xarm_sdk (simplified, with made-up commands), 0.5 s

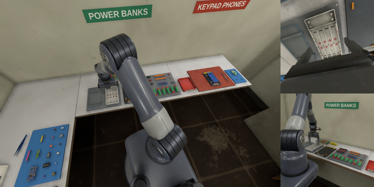R 537 197 849, -1 0 -100, -11 -99 0, 110. Base. Camera 9 132 1525, 53 -17 -83, -31 -95 0
arm.set_servo_cartesian([537.4, 197.3, 848.6, 180.0, 0.4, -6.3])
arm.set_gripper_position(850)
base.move(0.0, 0.0, 0.0)

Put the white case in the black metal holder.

arm.set_servo_cartesian([537.4, 197.1, 814.4, 179.9, 0.4, -6.3])
base.move(-0.1, -0.1, 0.0)
